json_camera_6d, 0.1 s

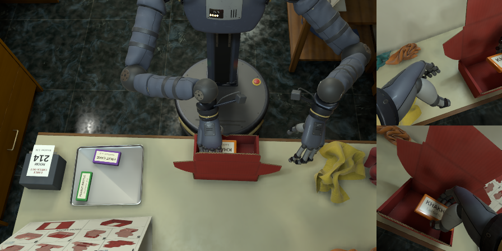R 101 74 1183, 21 42 88, -5 91 -42, 54, tips 15 10 124, 21 79 126, 4 79 125, -13 80 121, -27 77 109. L 335 65 1159, -31 37 88, 0 -92 39, 80, tips 15 1 124, 21 -94 125, 4 -94 126, -13 -94 122, -27 -92 108. Base. Camera 1218, -7 -42 -90
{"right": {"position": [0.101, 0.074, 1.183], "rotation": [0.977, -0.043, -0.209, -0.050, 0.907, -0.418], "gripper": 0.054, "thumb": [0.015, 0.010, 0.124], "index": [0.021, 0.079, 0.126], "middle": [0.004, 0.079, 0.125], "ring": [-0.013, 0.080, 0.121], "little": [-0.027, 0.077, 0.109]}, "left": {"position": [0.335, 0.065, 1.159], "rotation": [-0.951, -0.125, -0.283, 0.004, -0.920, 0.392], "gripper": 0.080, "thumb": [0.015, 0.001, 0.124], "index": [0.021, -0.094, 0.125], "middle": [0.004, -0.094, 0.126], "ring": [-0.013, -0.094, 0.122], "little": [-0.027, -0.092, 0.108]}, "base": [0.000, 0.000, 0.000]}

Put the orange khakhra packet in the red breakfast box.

{"right": {"position": [0.134, 0.085, 1.199], "rotation": [0.976, -0.036, -0.213, -0.057, 0.907, -0.417], "gripper": 0.039, "thumb": [0.015, 0.020, 0.124], "index": [0.021, 0.073, 0.125], "middle": [0.004, 0.076, 0.125], "ring": [-0.013, 0.080, 0.121], "little": [-0.027, 0.077, 0.109]}, "left": {"position": [0.334, 0.065, 1.159], "rotation": [-0.951, -0.125, -0.284, 0.004, -0.920, 0.392], "gripper": 0.079, "thumb": [0.015, 0.001, 0.125], "index": [0.021, -0.094, 0.125], "middle": [0.004, -0.094, 0.126], "ring": [-0.013, -0.095, 0.122], "little": [-0.028, -0.095, 0.107]}, "base": [0.000, 0.000, 0.000]}
